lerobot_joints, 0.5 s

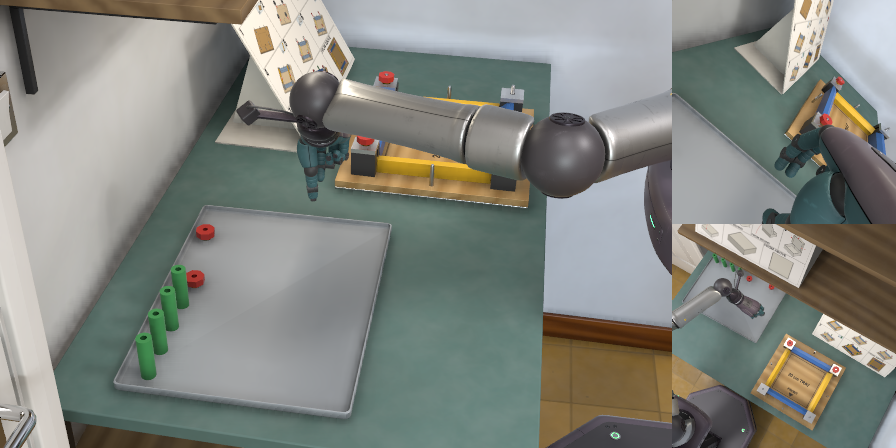R joints -44 84 -84 66 47 71 69, 664 6 925, 0 0 -100, 11 -99 0, 41, tips 14 19 124, 24 74 125, 7 75 125, -10 41 66, -22 39 60. Torso joints 699. Base. Camera 412 1297 1755, 14 -81 -57, -99 -17 0
{"j1.pos": -44.2, "j2.pos": 83.6, "j3.pos": -83.6, "j4.pos": 66.5, "j5.pos": 47.4, "j6.pos": 70.7, "j7.pos": 68.8, "grip.pos": 42, "thumb_x.pos": 14.5, "thumb_y.pos": 18.9, "thumb_z.pos": 124.0, "index_x.pos": 23.8, "index_y.pos": 74.3, "index_z.pos": 125.2, "middle_x.pos": 6.6, "middle_y.pos": 74.9, "middle_z.pos": 125.3, "ring_x.pos": -10.2, "ring_y.pos": 40.8, "ring_z.pos": 65.6, "little_x.pos": -21.5, "little_y.pos": 39.2, "little_z.pos": 59.6, "t1.pos": 698.6, "forward.pos": 0.0, "left.pos": 0.0, "turn_left.pos": 0.0}

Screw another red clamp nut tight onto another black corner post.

{"j1.pos": -44.2, "j2.pos": 83.6, "j3.pos": -83.6, "j4.pos": 66.5, "j5.pos": 47.4, "j6.pos": 70.7, "j7.pos": 68.7, "grip.pos": 43, "thumb_x.pos": 14.6, "thumb_y.pos": 18.9, "thumb_z.pos": 124.0, "index_x.pos": 23.8, "index_y.pos": 74.2, "index_z.pos": 125.2, "middle_x.pos": 6.6, "middle_y.pos": 74.7, "middle_z.pos": 125.3, "ring_x.pos": -10.2, "ring_y.pos": 40.7, "ring_z.pos": 65.1, "little_x.pos": -21.3, "little_y.pos": 39.2, "little_z.pos": 59.7, "t1.pos": 698.6, "forward.pos": 0.3, "left.pos": 27.1, "turn_left.pos": 0.0}
